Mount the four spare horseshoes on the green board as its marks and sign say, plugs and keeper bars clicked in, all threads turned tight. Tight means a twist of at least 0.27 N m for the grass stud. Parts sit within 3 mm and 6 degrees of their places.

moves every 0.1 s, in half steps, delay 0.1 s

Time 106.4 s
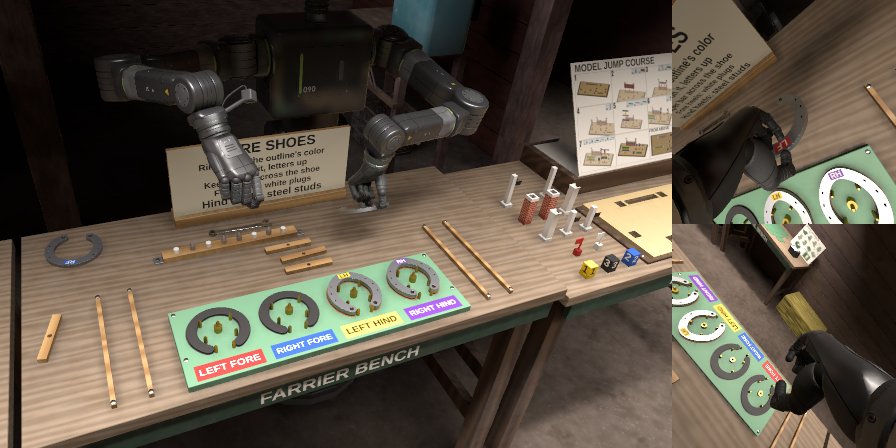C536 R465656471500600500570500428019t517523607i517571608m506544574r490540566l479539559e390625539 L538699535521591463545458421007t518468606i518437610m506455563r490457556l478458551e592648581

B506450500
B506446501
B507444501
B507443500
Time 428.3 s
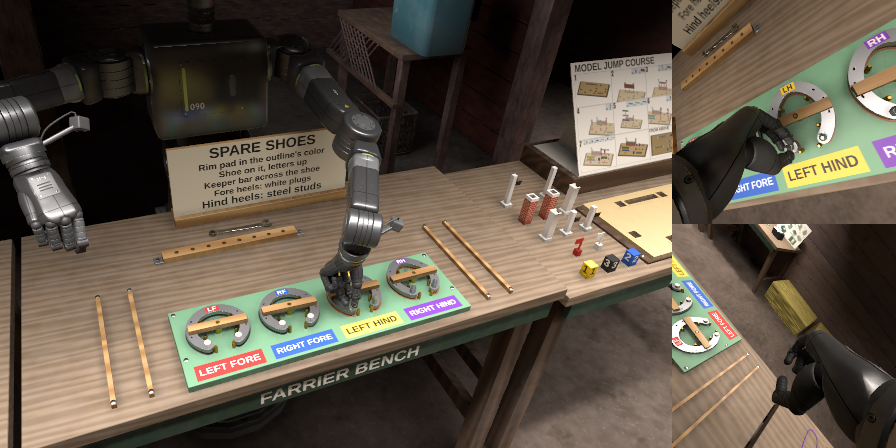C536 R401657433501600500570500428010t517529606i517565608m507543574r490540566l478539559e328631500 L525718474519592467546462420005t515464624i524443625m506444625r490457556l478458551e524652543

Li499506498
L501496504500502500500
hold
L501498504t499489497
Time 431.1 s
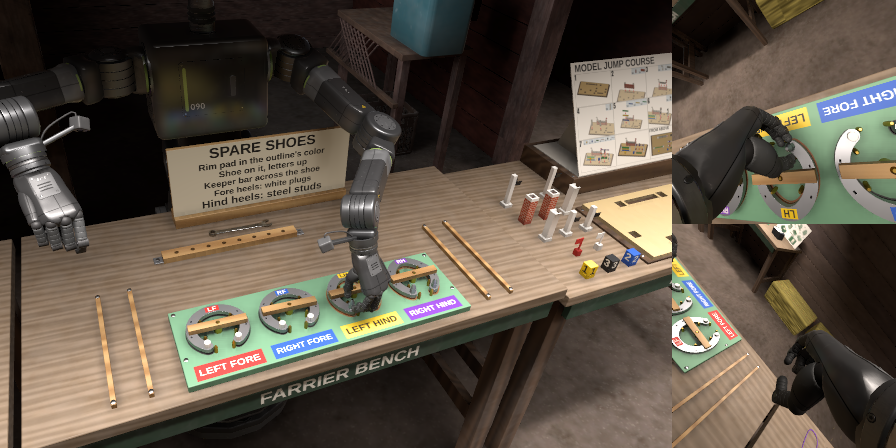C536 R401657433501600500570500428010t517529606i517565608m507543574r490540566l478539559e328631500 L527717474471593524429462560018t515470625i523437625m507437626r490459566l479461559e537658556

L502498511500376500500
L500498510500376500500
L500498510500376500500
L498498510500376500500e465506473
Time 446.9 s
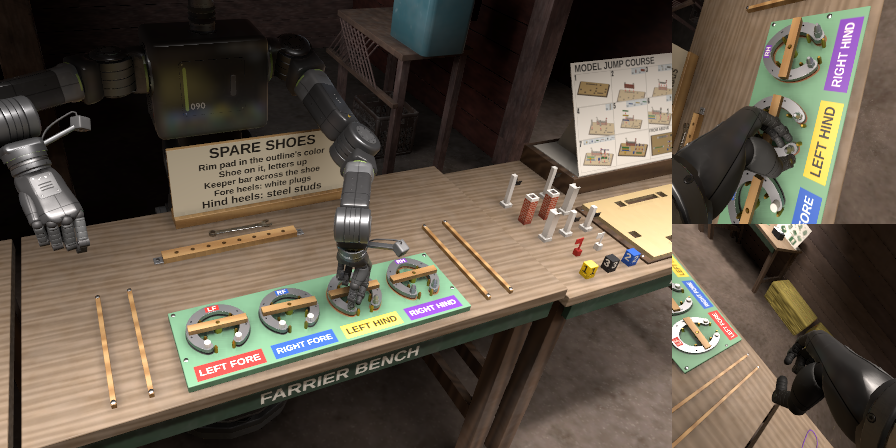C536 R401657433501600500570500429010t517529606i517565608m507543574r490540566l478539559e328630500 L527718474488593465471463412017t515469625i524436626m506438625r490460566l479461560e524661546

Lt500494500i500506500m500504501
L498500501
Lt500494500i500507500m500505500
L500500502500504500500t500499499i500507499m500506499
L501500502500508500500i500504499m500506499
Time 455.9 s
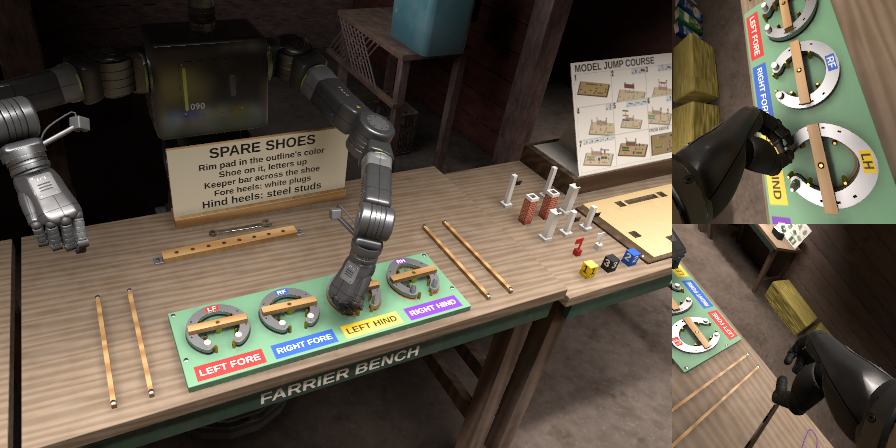C536 R401657433501600500570500428010t517529606i517565608m507543574r490540566l478539559e328631500 L526719473529593524571462559002t516463624i525442626m506451623r490459557l478459551e533656551

L499500514500620500500t499488496i497511496m500496502r500498499l500499500
L501500515502620500500
L501500515502612500500t497488496i497511496m501493504e469486474
L499500512502574500500t499489496i497510497m500499500
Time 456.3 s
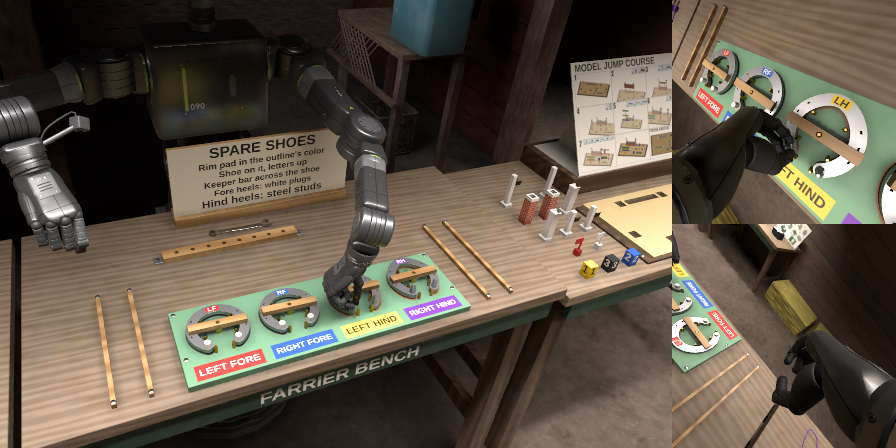C536 R401657433501600500570500428010t517529606i517565608m507543574r490540566l478539559e328631500 L525719473537593495592462489000t518462623i525441626m505453622r490457556l478458551e527655546

hold
hold
hold
Lt498491497i499507498
Lt499497499i500502499m500499500
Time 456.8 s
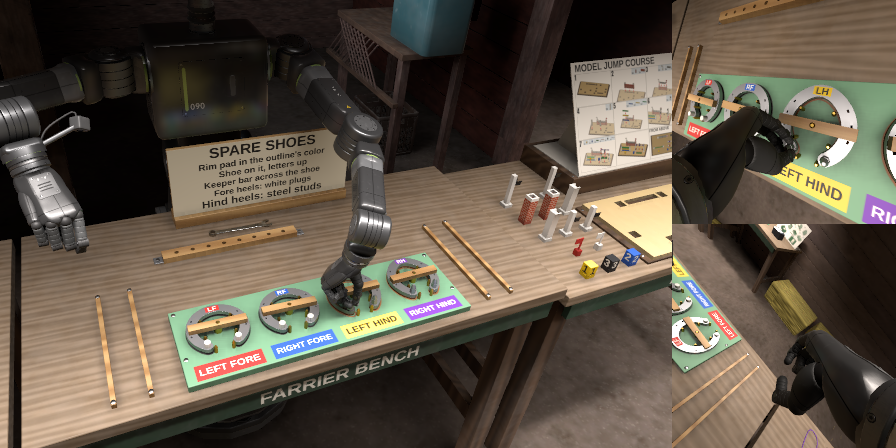C536 R401657433501600500570500429010t517529606i517565608m507543574r490540566l478539559e328630500 L525719474535593487587463468000t518463624i524442626m505453621r490457556l478458551e525653544

Lt500501500i500499500
L503500507t500501500i500498500m500498500
Lt500501500i500497500m500497501
Lt500502500i500497500m500496501
Lt499505500i500494500m500490502r500501501l500501501
Lt498506500m501484504r500501502l500500503
Lt498503500i500495500m501482504r500502506l500501504
Lt498501500m502482505r500501504l501502506
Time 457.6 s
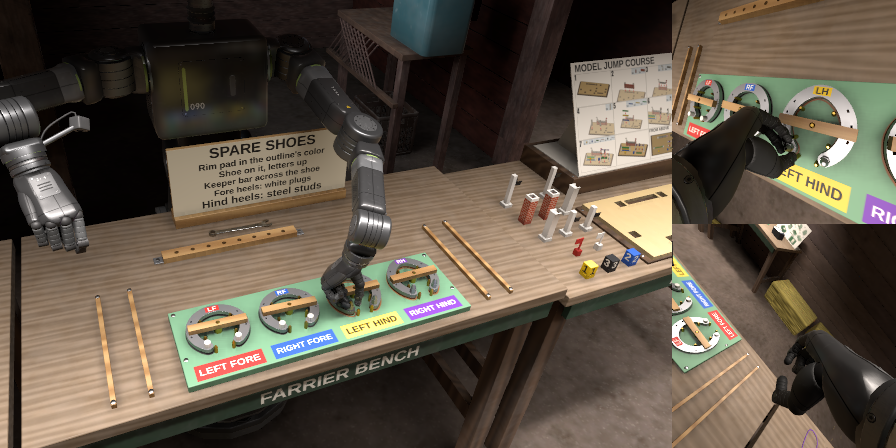C536 R401657433501600500570500428010t517529606i517565608m507543574r490540566l478539559e328630500 L525719474535593487587463468011t518469624i524437625m505447621r490458557l478458552e525653544

L503500505m501492503
L503494505m500502501r500500502l500500502
L503488505i501498501l500500502
L503480505m500504500r500500502
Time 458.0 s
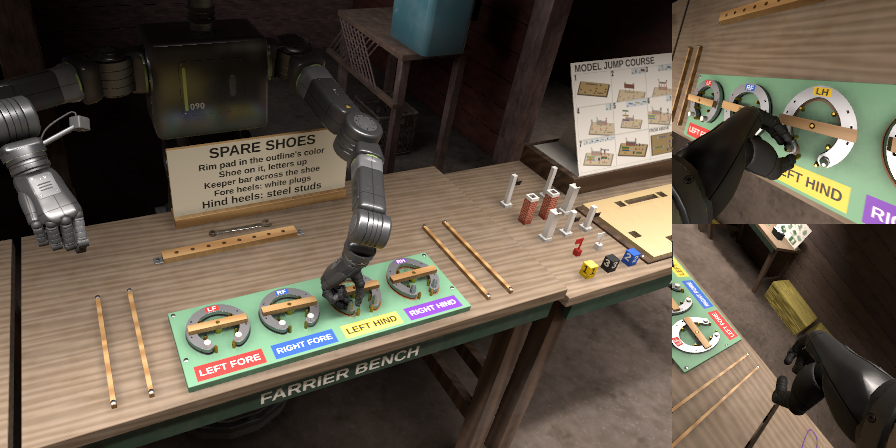C536 R401657433501600500570500429010t517529606i517565608m507543574r490540566l478539559e328630500 L525719474535593487587463468020t516470624i523436625m506433626r490459561l478460558e525653544

L501474504t499500501r500500502
L501468502i500502500r500500502l501501501
L500464502r500500502
L500450502
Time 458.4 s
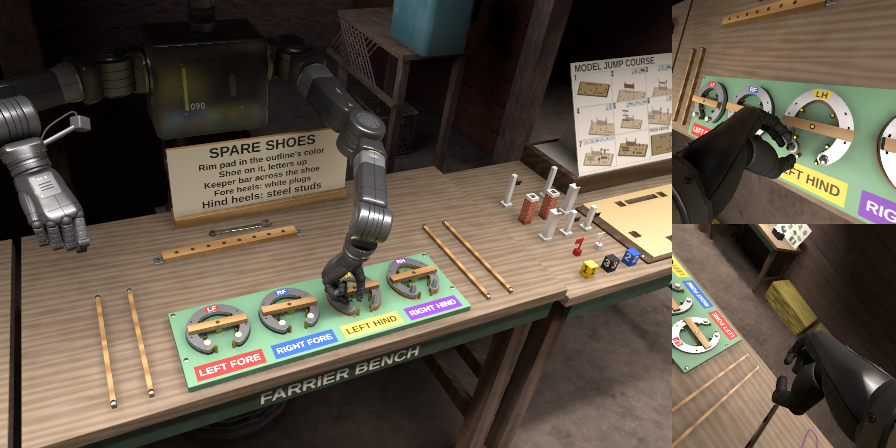C536 R401657433501600500570500429010t517529606i517565608m507543574r490540566l478539559e328630500 L525714474535593488587463468019t515470625i524435626m506437626r490459564l478461559e527652544

L501434502i500501500r500500501
L501418502
L501416504
L501442504
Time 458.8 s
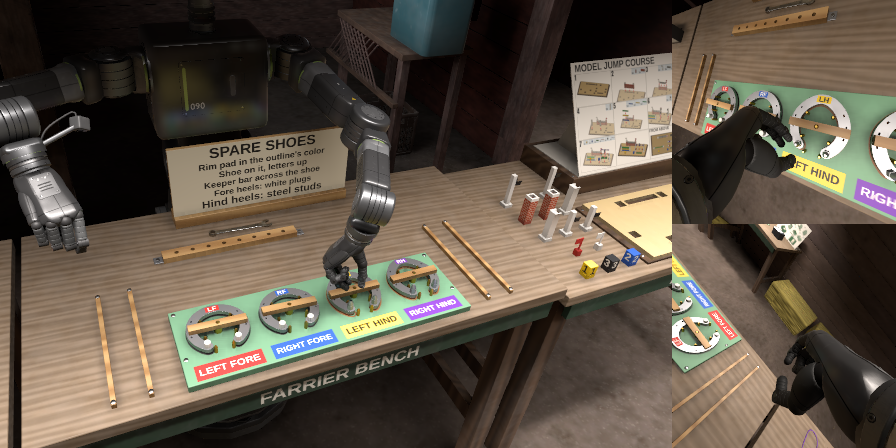C536 R401657433501600500570500429010t517529606i517565608m507543574r490540566l478539559e328630500 L525702474535593487587463468018t515470625i524436626m506437626r490459566l479461560e529647545

hold
hold
hold
hold
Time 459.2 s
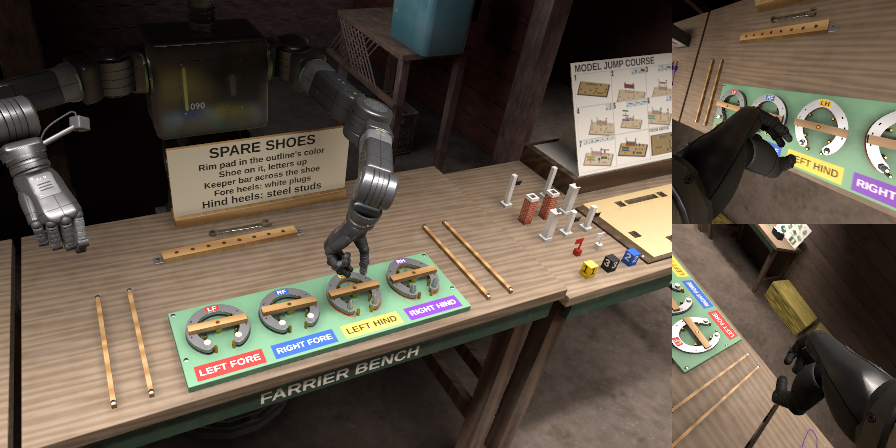C536 R401657433501600500570500428010t517529606i517565608m507543574r490540566l478539559e328630500 L525695474535593487587463468018t515470625i524437626m506437626r490459566l479461560e530644545

hold
Lt500504500i500494501m500503497
Lt500517502i498480503m499514485
Lt500531501i496467501m499520467
Lt500535498i493467497m499512460
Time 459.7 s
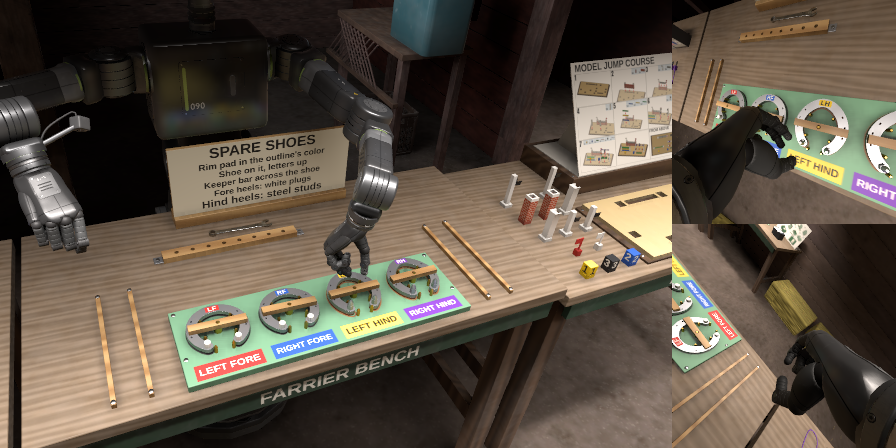C536 R401657433501600500570500429010t517529606i517565608m507543574r490540566l478539559e328630500 L525695474535593488587463468025t515476626i524428628m506443620r490459566l479461560e530644545

Lt500526496i494479495m501505470
Li495491497m501501486
Li498495498m501501494
Lm500499495
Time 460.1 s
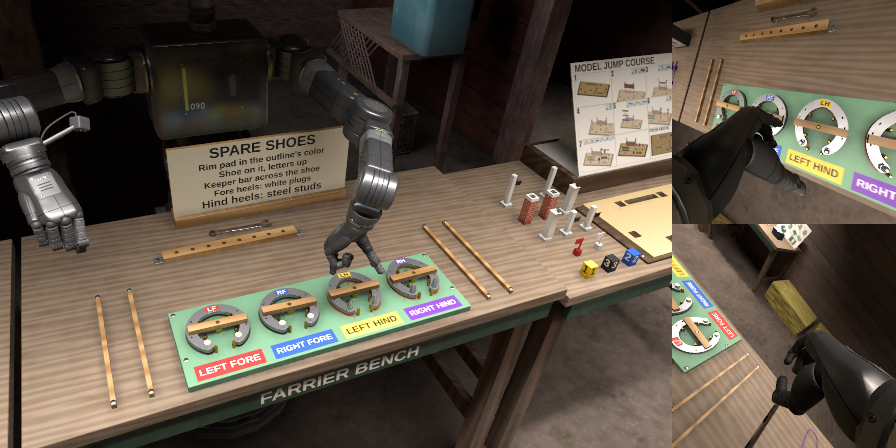C536 R401657433501600500570500429010t517529606i517565608m507543574r490540566l478539559e328630500 L525695474535593488587463468069t515511623i516397625m506457579r490459566l479461560e530644545

Lt500498501i499503501m500499497
L513498507500490502500t500492501i499508501
L526498512501476502500t500489502i500512501e514494511
L541498518501458504500t500487501i500511497
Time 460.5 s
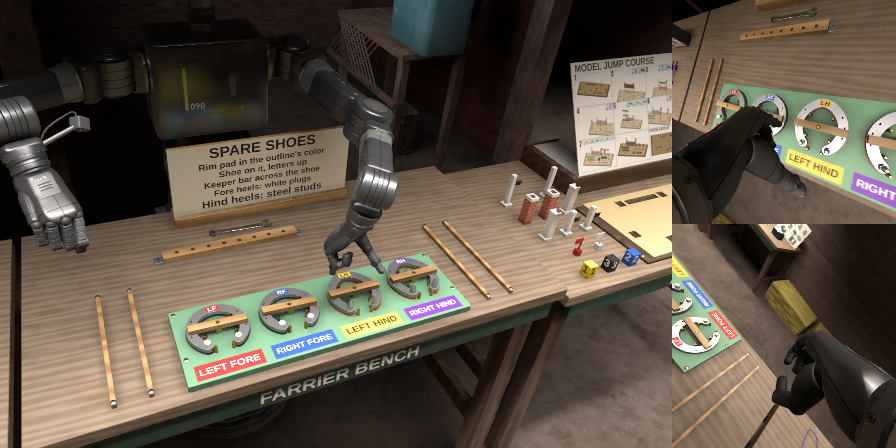C536 R401657433501600500570500429010t517529606i517565608m507543574r490540566l478539559e328630500 L526695474535593488588463470067t515510624i515400625m506456575r490459566l479461560e530644545

L550496522501444506500i500510491
L558498526500430508500i500511484
L562498527498420510500t500498497i501511486
L562498527496414509500t501494492i502510491
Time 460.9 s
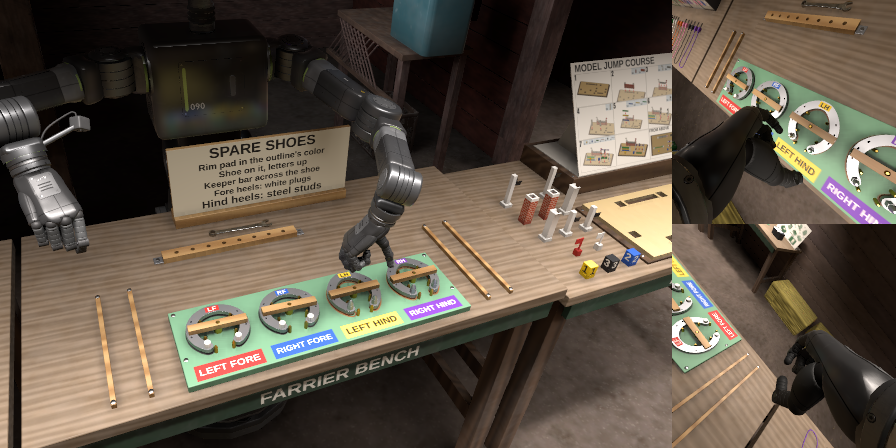C536 R401657433501600500570500429010t517529606i517565608m507543574r490540566l478539559e328631500 L535695478533594502594467503045t515497625i515417616m506456575r490459566l479461560e537644551

L558498524496414509500t501489484i502510497
L556498523494412509500t500490484i501510499e549506565
L554498523494412507500t500491489i500505500
L544496521492410506500t501491496i501505500
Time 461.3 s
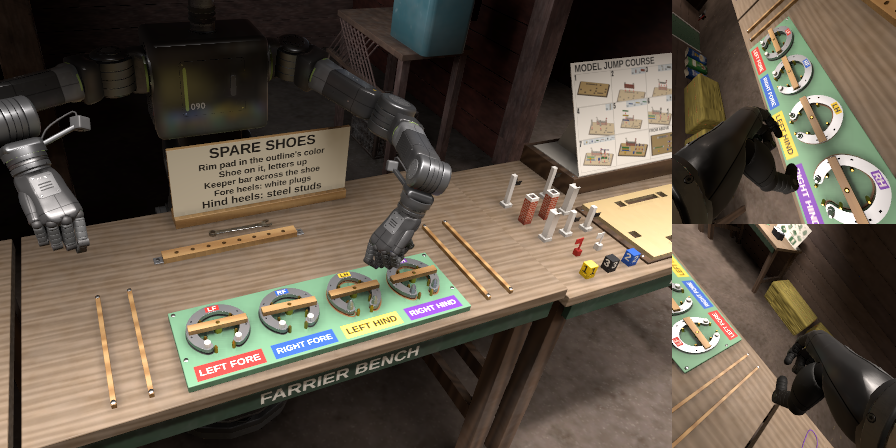C536 R401657433501600500570500429010t517529606i517565608m507543574r490540566l478539559e328631500 L546695483522596516578473557027t516485610i517431607m506456575r490459566l479461560e546647562

L533498516490410506500t501488499
L535500518491410504500t501491500i500501500
L544500523489412504500t500500499i500503499m500500499l500500499
L550504524489412502500t500503500i500501500m500500499
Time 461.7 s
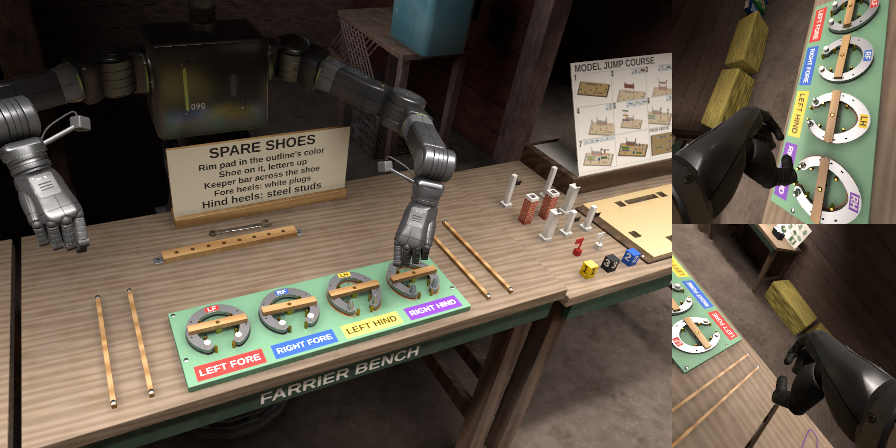C536 R401657433501600500570500429010t517529606i517565608m507543574r490540566l478539559e328631500 L554695487507598519530479593012t517473607i518435608m506456575r490459566l479461560e554648576

L549506526490412500500t500499500m500501500
L547512525490410498500m500500501e513498540
L547514525490410498500t501495500e509498531
L546522525491412496500t500498499i500502499m500499500
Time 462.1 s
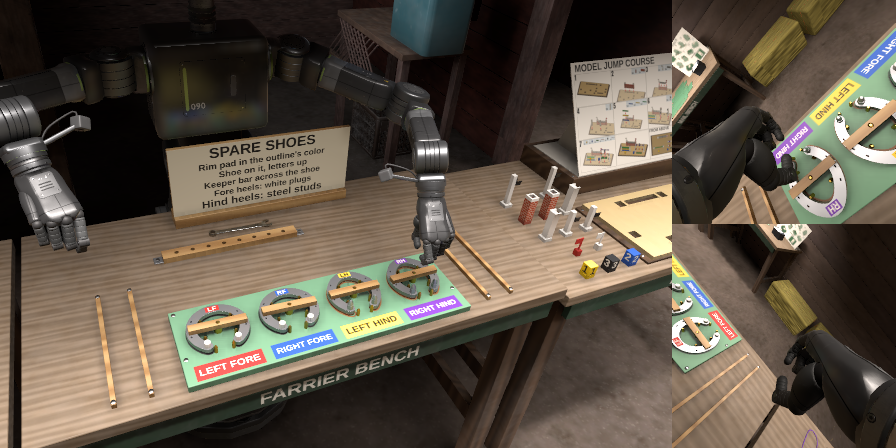C536 R401657433501600500570500429010t517529606i517565608m507543574r490540566l478539559e328631500 L564697491497599513471487595011t517473607i518436607m506457574r490459566l479461559e558649587

L544528523491412494500t501498500i499500500
L540538522494412492500t500499499i500502499
L535546518494414492500t500500501i500499501
L525552514496422491500
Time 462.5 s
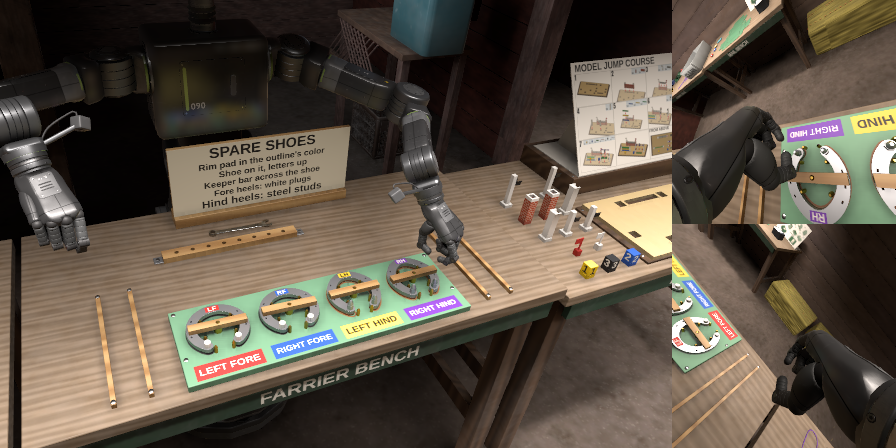C536 R401657433500600500570500429010t517529606i517565608m507543574r490540566l478539559e328631500 L573703495495600504421493561009t518470606i518437607m506456574r490459566l479461559e558651588

L516554512498432491500e479526458
L508546508499450494500
L503538505499464496500
L501520502499480498500
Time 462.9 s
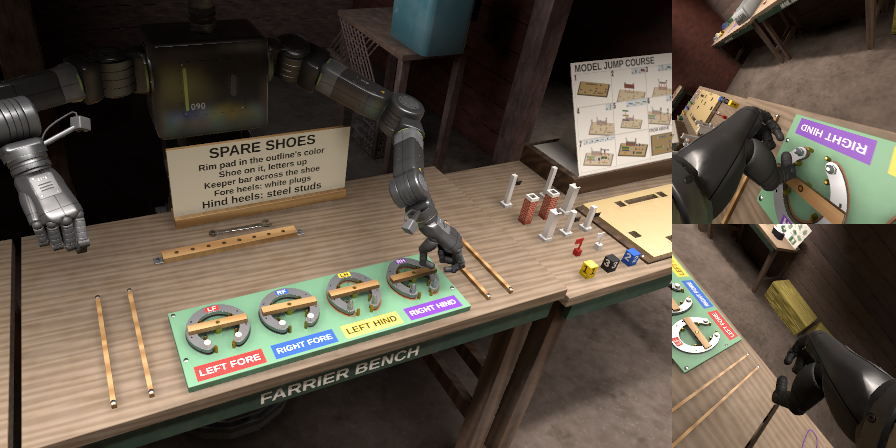C536 R401657433500600500570500428010t517529606i517565608m507543574r490540566l478539559e328631500 L577713497499600501402499519009t517470607i518436608m506456574r490459566l479461559e554656581

L500508502
hold
hold
hold
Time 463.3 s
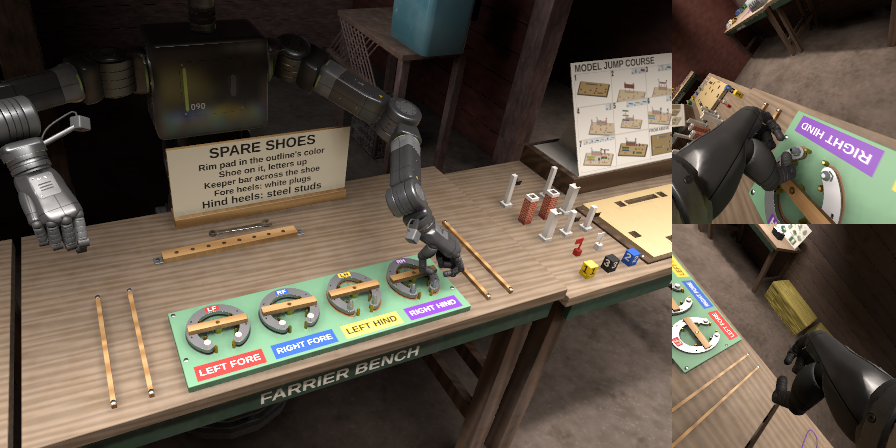C536 R401657433501600500570500429010t517529606i517565608m507543574r490540566l478539559e328631500 L577717497500600500401500510009t517470607i518436608m506456574r490459566l479461559e553658579

hold
hold
L498498500
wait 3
L498508501500508500500
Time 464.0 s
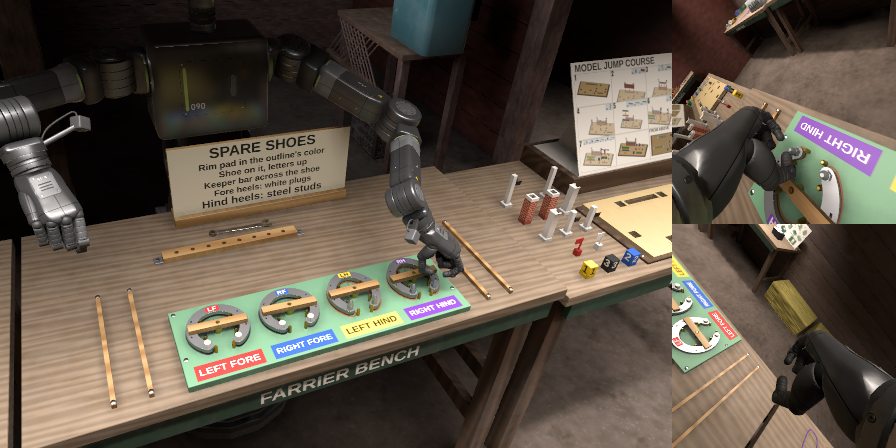C536 R401657433501600500570500429010t517529606i517565608m507543574r490540566l478539559e328631500 L577717497500600500401500510009t517470607i518436608m506456574r490459566l479461559e552658579

L496520501500516500500
L497526503500514500500
L499526504
L501522504
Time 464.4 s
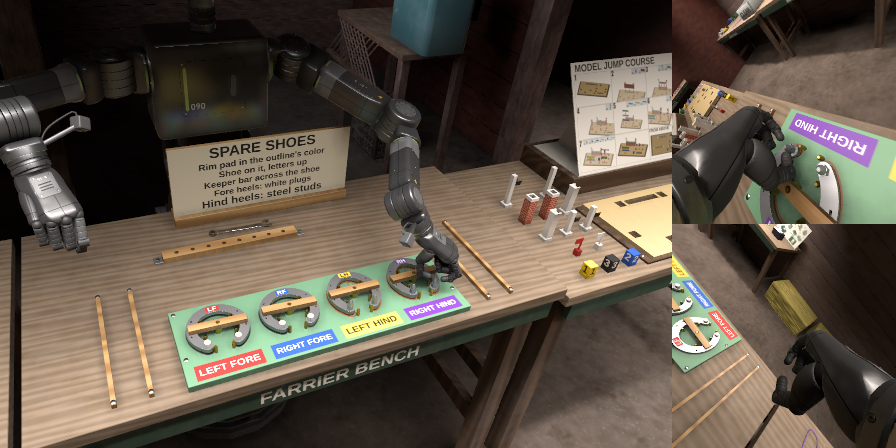C536 R401657433501600500570500429010t517529606i517565608m507543574r490540566l478539559e328631500 L576721497500600500402500518009t517470607i518436608m506456574r490459566l479461559e553659580

L500518502
hold
L500502502
hold
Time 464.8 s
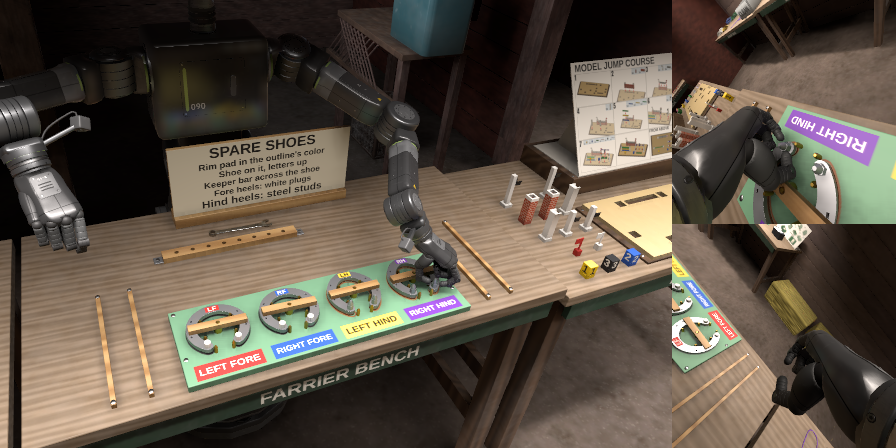C536 R401657433501600500570500429010t517529606i517565608m507543574r490540566l478539559e328631500 L576724497500600500402500518009t517470607i518436608m506456574r490459566l479461559e552661580

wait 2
L501498502500502500500t500497500i500503500
L501498502500504500500t500495500i500505500
Li500505500
Lt500499500i501505500
Lt500503499i501506499
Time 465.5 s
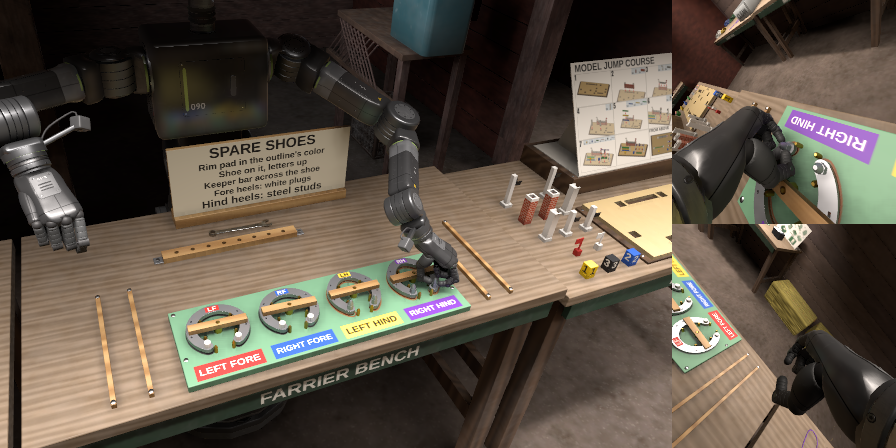C536 R401657433501600500570500429010t517529606i517565608m507543574r490540566l478539559e328631500 L576724497500600500402500520004t517467607i518440608m506456574r490459566l479461559e552661581

Lt501497497i501505497
Lt502486492i503513491m500500497r500500498l500499498
Lt503477487i505519485r500500497l501500497
L498498501500506500500t503479488i505519487m500500497l501499497
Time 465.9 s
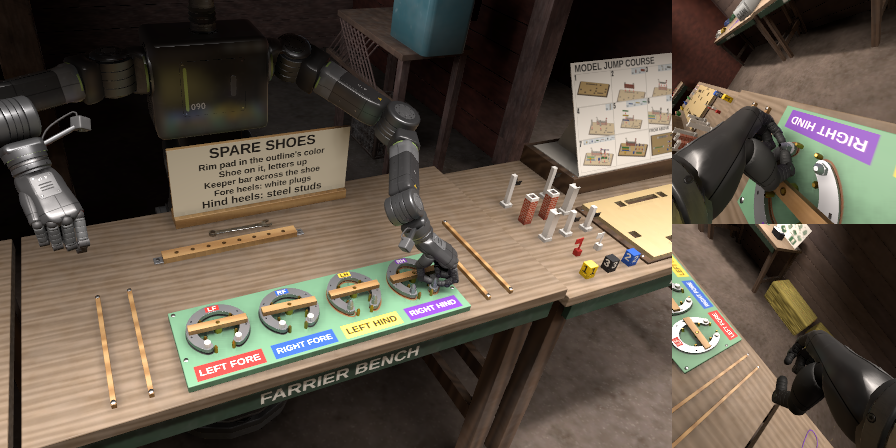C536 R401657433500600500570500429010t517529606i517565608m507543574r490540566l478539559e328631500 L577724497500600500402500520003t518467606i518442608m506456572r490459564l478461558e552661581

L500498500500510500500t503479487i505520485m500500497r500500497l501499498
L500498500500512500500t503477485i505522483m500500497r500500497l500500498
L500498500500512500500m500500497l500500498
L500498500500512500500m500500497r500500497l500500498
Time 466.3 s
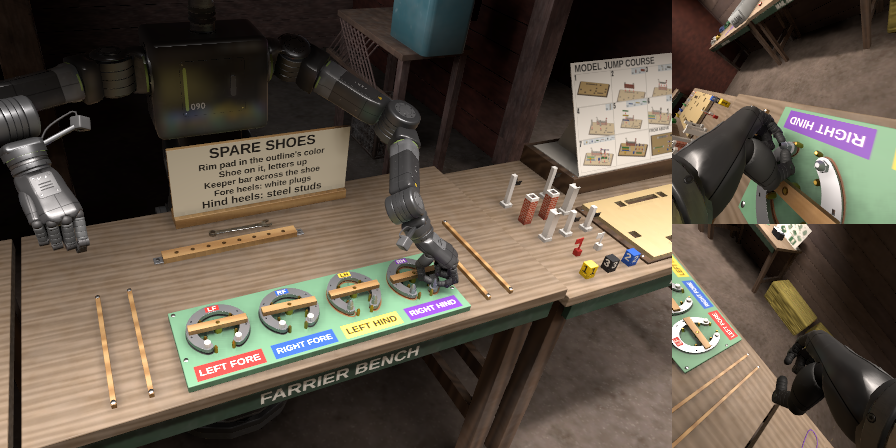C536 R401657433501600500570500428010t517529606i517565608m507543574r490540566l478539559e328631500 L577724497500600500403500526002t518466606i518442608m506456569r490460561l479460555e553661582

L500498502500512500500t502477484i505522482m500500497l500499498
L500498502500512500500
L500498502500514500500m500500497r500499498l500499498
L500498502500514500500
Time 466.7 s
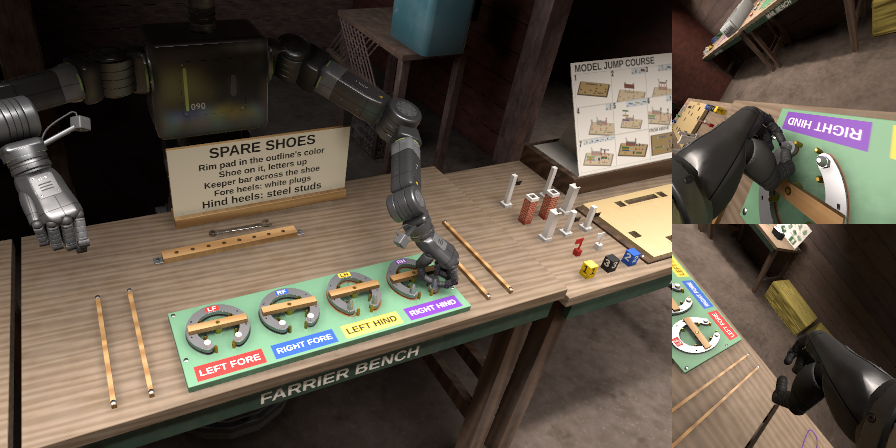C536 R401657433501600500570500429010t517529606i517565608m507543574r490540566l478539559e328631500 L577724497500600500406500535001t519466606i518442608m506456565r490459558l479459553e553660584

L500498500500512502500
L500498500500512502500m500499499r499499499l500499499
L500498500500512500500
L500498502500512500500
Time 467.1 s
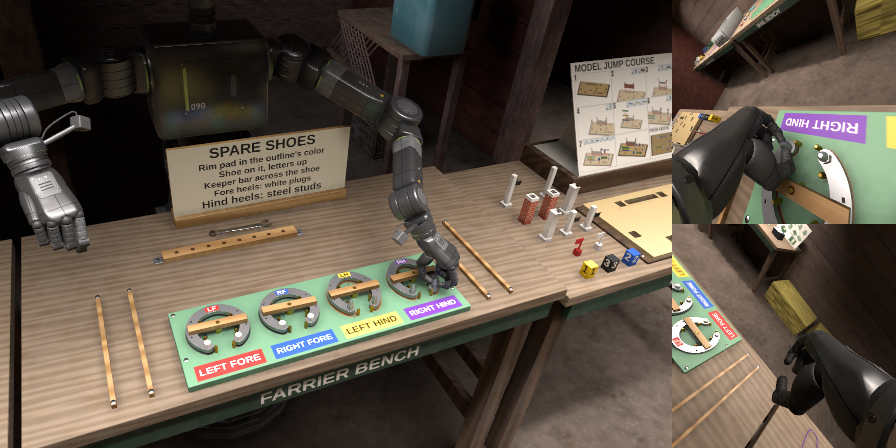C536 R401657433501600500570500429010t517529606i517565608m507543574r490540566l478539559e328631500 L577724497500600500410500543001t520465606i518442608m506455563r490458557l478458551e554660586

L500498502500512500500
L500498500500512500500
L498498500500514500500e505490505
L498498500500514502500
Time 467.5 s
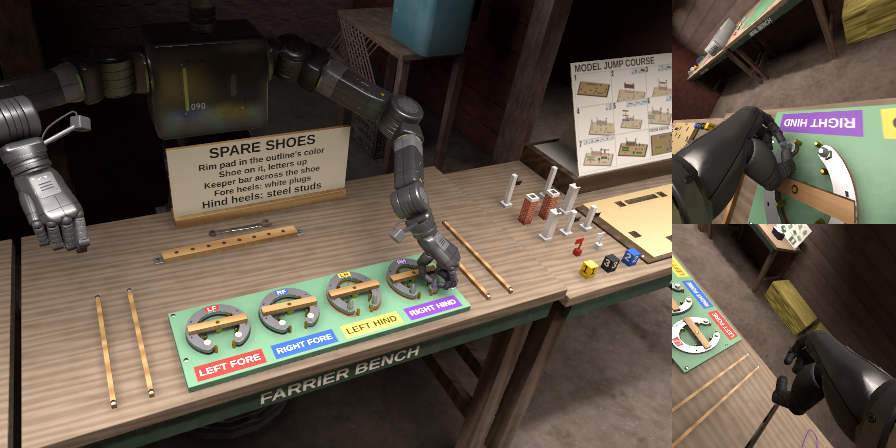C536 R401657433501600500570500429010t517529606i517565608m507543574r490540566l478539559e328631500 L577724497501600501413500550002t520465606i518442608m506455563r490458556l478458551e555659587

L498498500500514502500
L498498501500514500500
L498498501500512500500
L498498500500512500500t498479485r500499499
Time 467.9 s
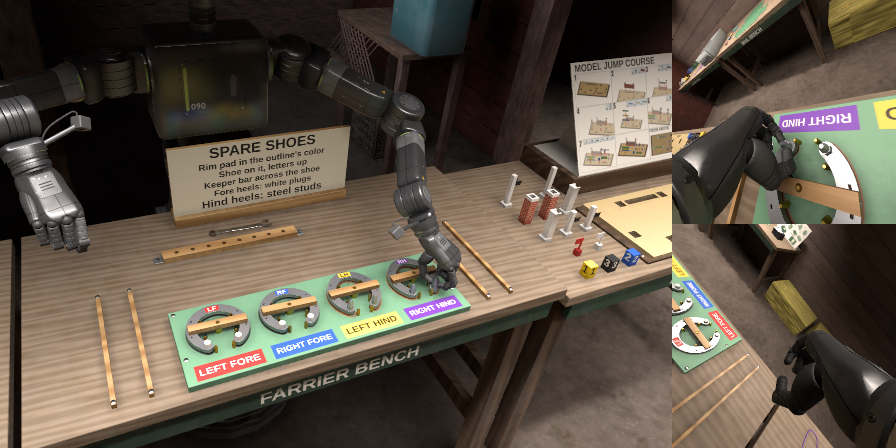C536 R401657433500600500570500429010t517529606i517565608m507543574r490540566l478539559e328631500 L577724497500600501419500558001t521465606i518442608m506455563r490458556l478458551e556658589

L498498500500514500500
L498498500500514500500
L498498501500514502500
L498498501500514502500
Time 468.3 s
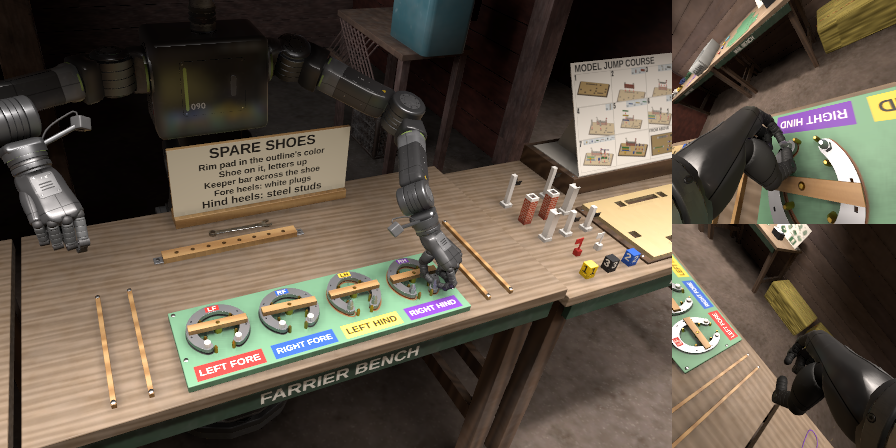C536 R401657433500600500570500429010t517529606i517565608m507543574r490540566l478539559e328631500 L577724497500600501424500565001t521465606i518442608m506455563r490457556l478458551e556658590

L496498501500512500500
L496498501500508500500
hold
hold
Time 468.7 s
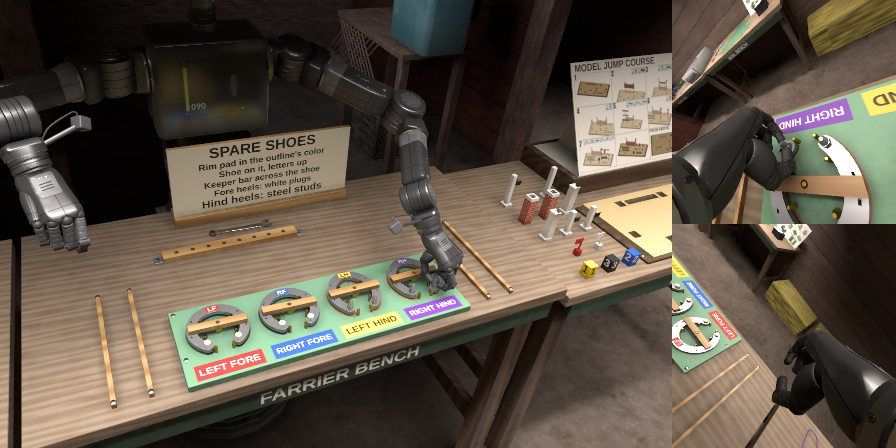C536 R401657433500600500570500429010t517529606i517565608m507543574r490540566l478539559e328631500 L577724497500600501428500569001t521465606i518442608m506455563r490457556l478458551e557657591

L496498501500506500500
L496498501500510500500
L496498501500514500500
L496498501500512500500
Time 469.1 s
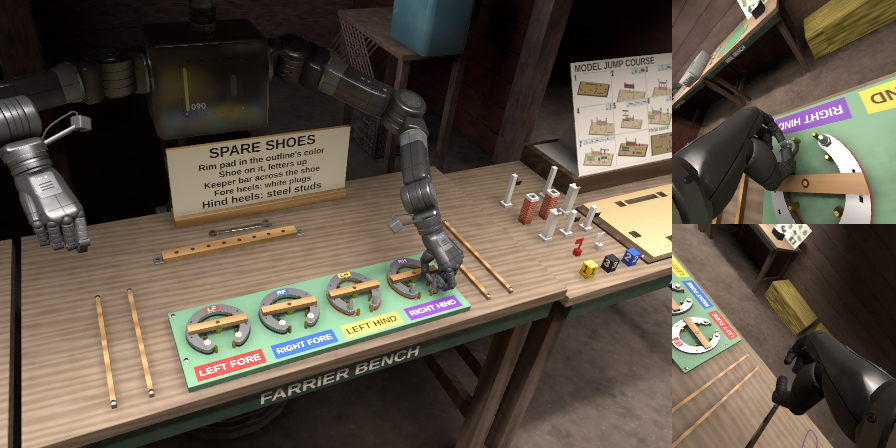C536 R401657433500600500570500429010t517529606i517565608m507543574r490540566l478539559e328631500 L577724497500600501431500572001t521465606i518442608m506455563r490457556l478458551e557657592

L496498501500508500500t497479485i505523481
hold
hold
L496498501500508500500
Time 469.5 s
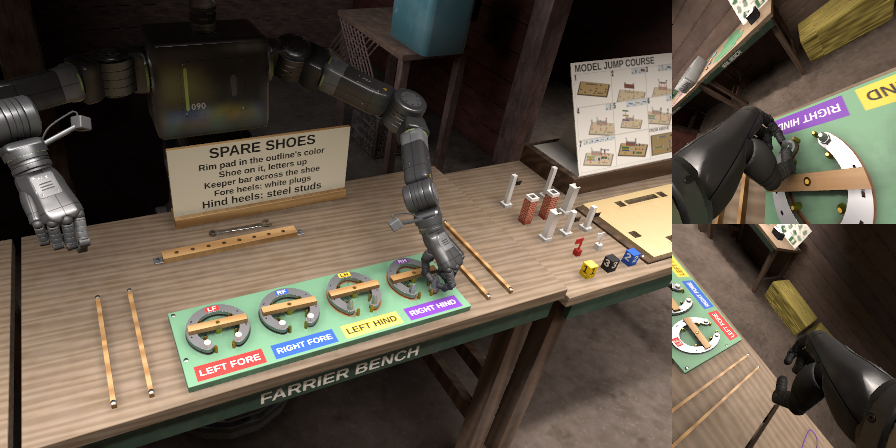C536 R401657433500600500570500429010t517529606i517565608m507543574r490540566l478539559e328631500 L577724497500600500434500575001t520465606i518442608m506455563r490457556l478458551e557657592

L496498501500512500500
L494498501500514500500
L494498501500512500500
hold
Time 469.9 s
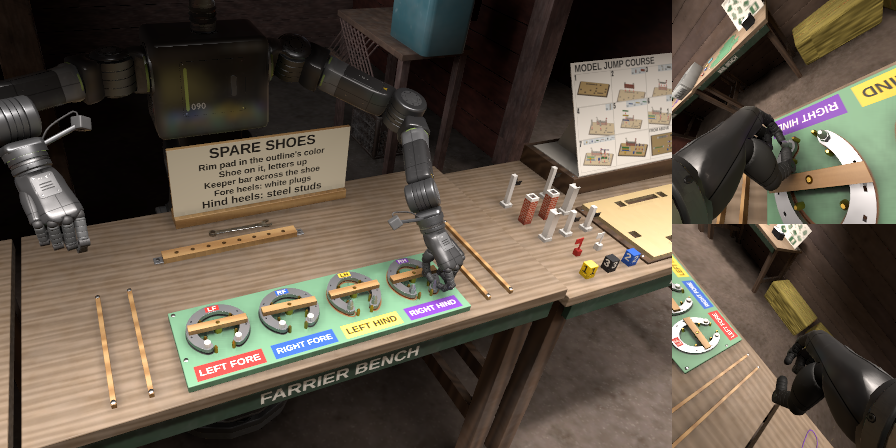C536 R401657433500600500570500429010t517529606i517565608m507543574r490540566l478539559e328631500 L577724497501600500438500579001t520465606i518442608m506455563r490457556l478458551e557656593

L494498501500504502500
hold
hold
L494500501500508500500
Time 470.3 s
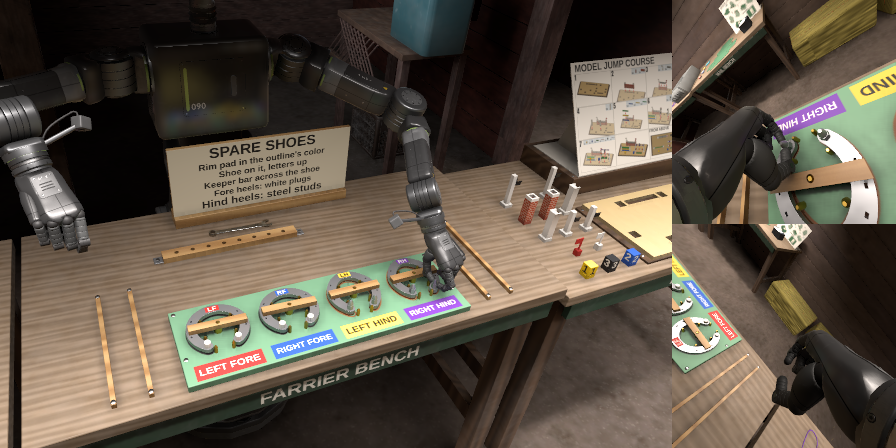C536 R401657433500600500570500429010t517529606i517565608m507543574r490540566l478539559e328631500 L577724497500600500440500580001t519465606i518442608m506455563r490457556l478458551e557656593

L494500499500512500500
L494500499500512500500
L492498498500512500500
hold
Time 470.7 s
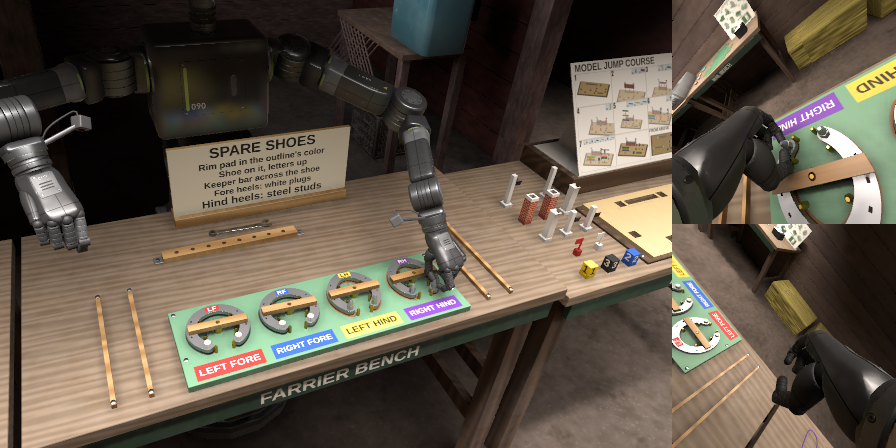C536 R401657433500600500570500429010t517529606i517565608m507543574r490540566l478539559e328631500 L578724497500600500445500583001t517465606i518442608m506455563r490457556l478458551e558656593

hold
L492498500
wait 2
Lt500488493i503515490
Lt500499499i500502499
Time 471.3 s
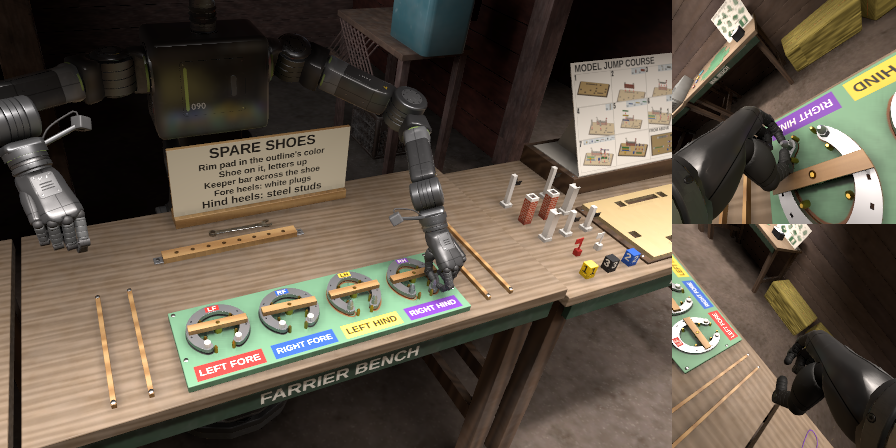C536 R401657433500600500570500429010t517529606i517565608m507543574r490540566l478539559e328631500 L577724497500600500447500585001t517465606i519442608m506455563r490457556l478458551e558656594

Lt500501500i500499500
Lt500502500i500498500
Lt501503500i500497500
Lt501504500
Lt502507502i499495500m500501504r500501502l500501501
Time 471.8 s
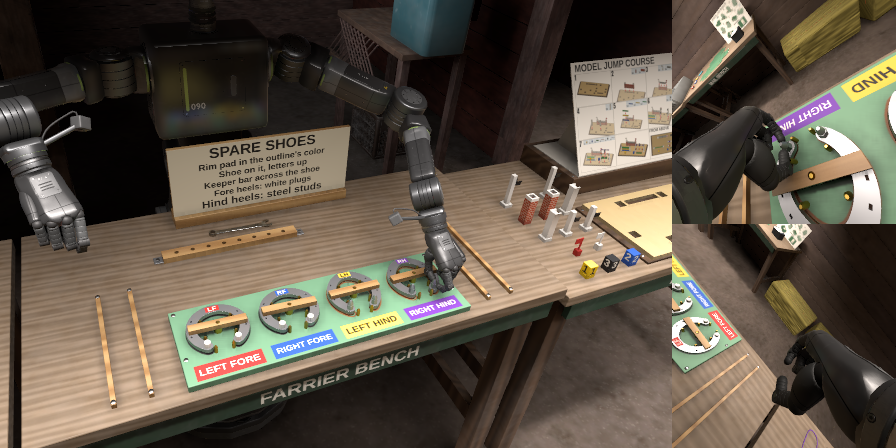C536 R401657433500600500570500428010t517529606i517565608m507543574r490540566l478539559e328631500 L577724496500600500447500585004t515466606i518440608m506455563r490457556l478458551e558656594

Lt502507501i499496499m500502507r500502506l501502505
Lt503507501m500502507r500501504l500502504
Lt503506501m500500506r500502504l501502504
Lm500499504r500501505l501501504
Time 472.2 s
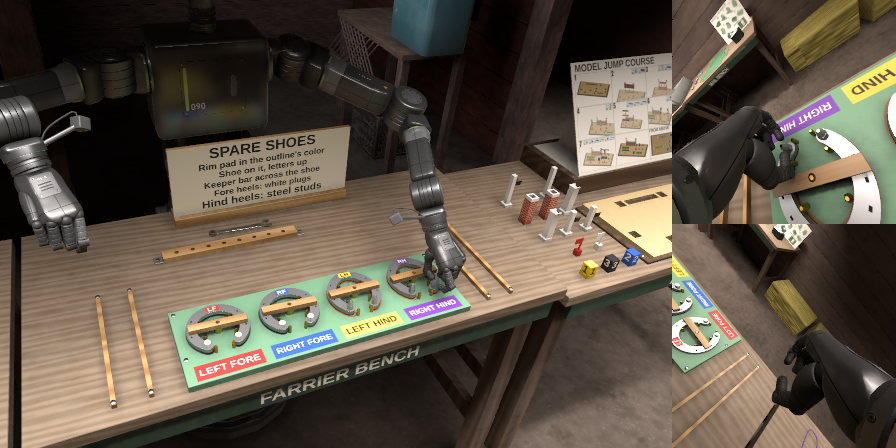C536 R401657433501600500570500428010t517529606i517565608m507543574r490540566l478539559e328631500 L577723496500600500448500585008t516470605i518435607m506457570r490459560l478460555e558656593

L497504505t503505502i500501500m500499503l501500504
Lt502503501
L499502504m500500501r500500502
L499502504500500500500l500500501
Lt500501500
